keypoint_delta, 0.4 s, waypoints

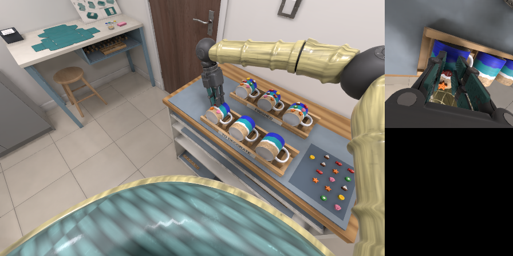R 119 521 558, 27 92 -26, 68 -38 -63, 21. Base. Camera 1438, 0 80 61, 100 0 0

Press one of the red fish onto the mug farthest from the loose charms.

R500500500494504507507497494 B500500500
